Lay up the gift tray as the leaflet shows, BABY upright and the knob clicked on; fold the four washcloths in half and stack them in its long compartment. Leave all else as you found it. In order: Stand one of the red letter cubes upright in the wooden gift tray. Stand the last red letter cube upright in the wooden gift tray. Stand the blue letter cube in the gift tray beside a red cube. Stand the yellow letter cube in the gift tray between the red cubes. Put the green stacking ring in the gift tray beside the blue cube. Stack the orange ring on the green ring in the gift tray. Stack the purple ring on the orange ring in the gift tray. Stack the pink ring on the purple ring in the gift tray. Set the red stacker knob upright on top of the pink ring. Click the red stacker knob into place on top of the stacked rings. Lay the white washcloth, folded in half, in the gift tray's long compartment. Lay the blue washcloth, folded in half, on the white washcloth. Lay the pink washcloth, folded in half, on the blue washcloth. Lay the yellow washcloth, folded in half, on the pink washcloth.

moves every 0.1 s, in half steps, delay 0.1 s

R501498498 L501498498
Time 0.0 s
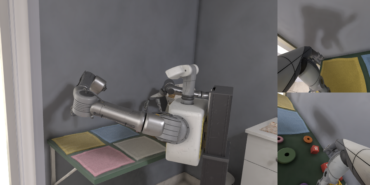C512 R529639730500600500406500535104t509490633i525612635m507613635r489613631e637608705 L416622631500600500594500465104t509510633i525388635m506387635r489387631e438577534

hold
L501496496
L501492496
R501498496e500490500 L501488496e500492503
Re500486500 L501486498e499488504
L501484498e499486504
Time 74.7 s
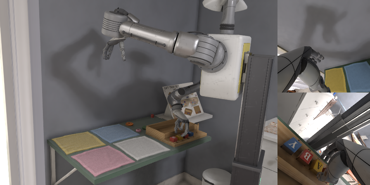C512 R567649645479597488562504422041t514522634i526579636m507580635r489544570e634565694 L462534638500600500587500451104t509510633i525388635m506387635r489387631e469489538

R471444529501524492500
R464458534501530492500
R466478535501534492500t500498500i500501500m500501500
R468490533501534494500t499495500i500505500m500505500
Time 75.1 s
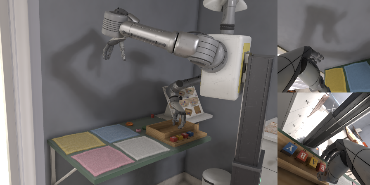C512 R563639650482598491552502415041t514522634i526579636m507580635r489544571e634559697 L462534638500600500587500451104t509510633i525388635m506387635r489387631e469489538

R471492531501534494500t499492500i500508500m500508500
R471494529500534496500t498490500i500510500m500510500
R471496529500534496500t498489500i500511500m500511500
R471498529502534496500t498489500i500511500m500511500
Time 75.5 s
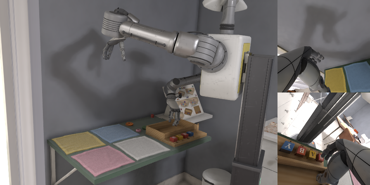C512 R556637657485599496530500405052t513517634i526585636m507586636r489544571e633558698 L462534638500600500587500451104t509510633i525388635m506387635r489387631e469489538

R471498529502534496500t499491500i500509500m500509500
R473498527500534498500
R473498529500534498500
R473498529500534496500
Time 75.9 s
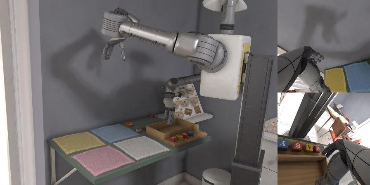C512 R550637665488599500503500400079t511504634i526599636m507599636r489544571e633558698 L462534638500600500587500451104t509510633i525388635m506387635r489387631e469489538

R473498527500534496500
R471498527500534498500
R471500527500534498500
R473500527500534498500
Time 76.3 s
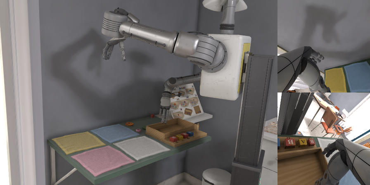C512 R544637671491600502478500402080t511503634i526599636m507599636r489544571e633558698 L462534638500600500587500451104t509510633i525388635m506387635r489387631e469489538

R473500527500534498500
R473500527500534498500
R473500529498534498500
R473500529498534498500
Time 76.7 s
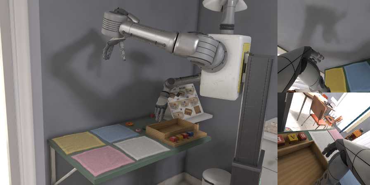C512 R538637677494600503455500410080t511503634i526599636m507599636r489544571e632560697 L462534638500600500587500451104t509510633i525388635m506387635r489387631e469489538

R471502529498534498500
R471502527500534498500
R471502527500534498500
R473502529498534498500
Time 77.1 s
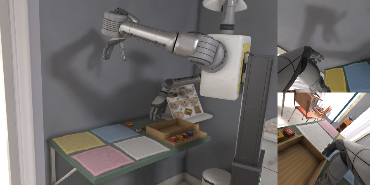C512 R532638684497600503435500424080t511503634i526599636m507599636r489544571e631562696 L462534638500600500587500451104t509510633i525388635m506387635r489387631e469489538

R473504529498534498500
R473506529498534500500
R471508529500534500500
R471512529500534500500
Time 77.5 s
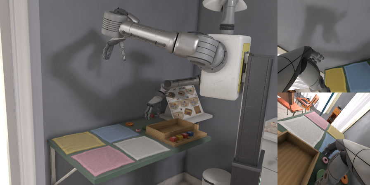C512 R526639691499600501419500442080t511503634i526599636m507599636r489544571e629564695 L462534638500600500587500451104t509510633i525388635m506387635r489387631e469489538

R471518529500534498500
R471532529500532500500
R473546527500528500500
R480554520502520500500
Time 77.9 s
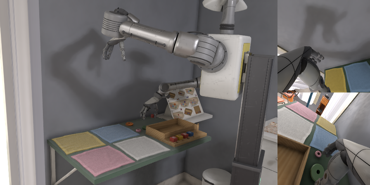C512 R520644697501600500407500463080t511503634i526599636m507599636r489544571e625569693 L462534638500600500587500451104t509510633i525388635m506387635r489387631e469489538

R487552513502514500500
R494542503
R500530500
R502514498
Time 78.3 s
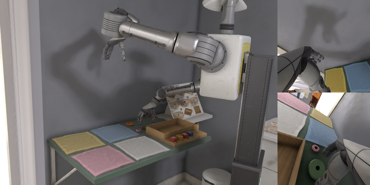C512 R516654701501600499404501474080t511503634i526599636m507599636r489544571e620575689 L462534638500600500587500451104t509510633i525388635m506387635r489387631e469489538

hold
R500498496
hold
hold
R500500498
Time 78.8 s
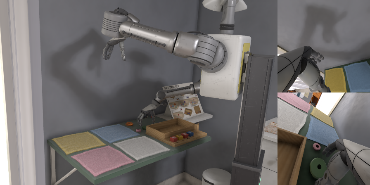C512 R516656701501600500404501473080t511503634i526599636m507599636r489544571e619576688 L462534638500600500587500451104t509510633i525388635m506387635r489387631e469489538

R500504496
R500506496
R500508496
R500506498502502502500
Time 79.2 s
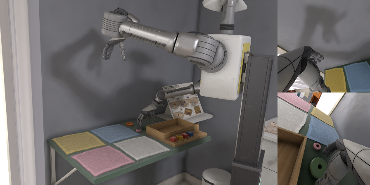C512 R516657701501600500404501473080t511503634i526599636m507599636r489544571e619576688 L462534638500600500587500451104t509510633i525388635m506387635r489387631e469489538

R500506498
R500506498
R500508496
R500508496
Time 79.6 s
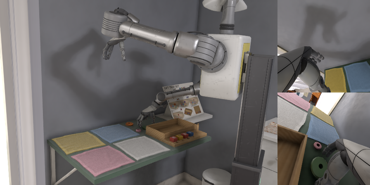C512 R516660701500600500403500474080t511503634i526599636m507599636r489544571e619577687 L462534638500600500587500451104t509510633i525388635m506387635r489387631e469489538

R500508496
R500506498
R500506498
R500506496
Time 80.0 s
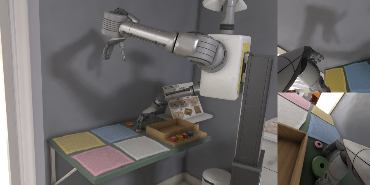C512 R516662701500600500403500474080t511503634i526599636m507599636r489544571e618578686 L462534638500600500587500451104t509510633i525388635m506387635r489387631e469489538

R500506496
R502504496
hold
hold
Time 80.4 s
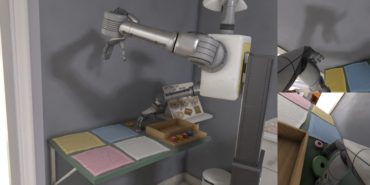C512 R516663701499600500403499474080t511503634i526599636m507599635r489544571e617579686 L462534637500600500587500451104t509510633i525388635m506387635r489387631e469489538

Ri500499500m500498501
Rt501503500i500496500m500495501
Rm500495500
Ri500496500m500495500
Rt501503500i500496500m500495500
Rt501504500i500496500m500495500
Ri500496500
Rt501504500i500496500m500495500
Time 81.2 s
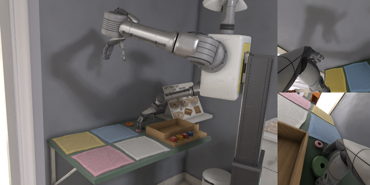C512 R516663701499600500403499474073t511505634i526593636m507595635r489544571e617579686 L462534638500600500587500451104t509510633i525388635m506387635r489387631e469489538

Rt501505500i500495500m500495500
Rm500495500
Rt501505500i500495500m500495500
Rt501505500m500495500
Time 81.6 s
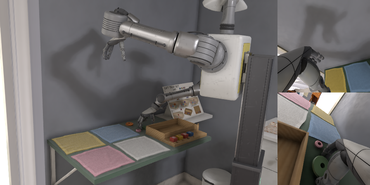C512 R516663701499600500403499474066t512508634i526591636m507590635r489544571e617579686 L462534638500600500587500451104t509510633i525388635m506387635r489387631e469489538

Rt501505500i500495500m500495500
Rt500501500i499495500m500501500
Ri499495500m500501500
Ri500495500
Ri500495500
Ri500499500
Rt501509500i499496500m500496500r500500499
Rt501517499i499493499m500493499r500500497
Rt501523498i499489499m500490498
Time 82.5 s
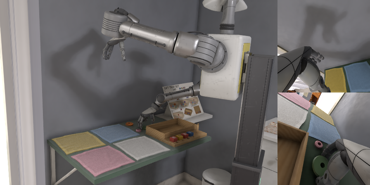C512 R516662701499600500403499474063t512509634i526588636m507588635r489544571e617579686 L462534638500600500587500451104t509510633i525388635m506387635r489387631e469489538

Rt501521498r500500497
Rt501522498i499488499m500489498r500500497
Rt501522497r500500497
Rt501522497r500500497
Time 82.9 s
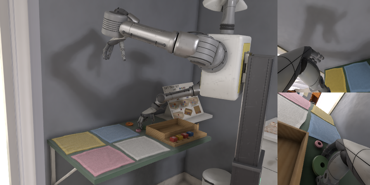C512 R516662701499600500403500474059t512511634i526587635m507587635r489544567e617579686 L462534638500600500587500451104t509510633i525388635m506387635r489387631e469489538

R502502496t501522497r500501497
R504490496t501522497r500501497
R504476496t501522497r500501497
R504454498500498500500t501522497
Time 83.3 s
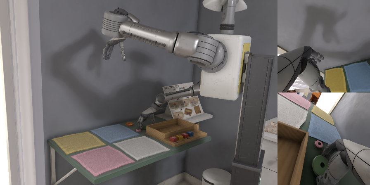C512 R516662701500600500403500474059t512512634i526587635m507587635r489545563e618579686 L462534638500600500587500451104t509510633i525388635m506387635r489387631e469489538

R509438495t501522497r500501498
R519422494500494500500t501522497
R531414489500490500500t501522497r500502499
R546416485500486500500t501522497
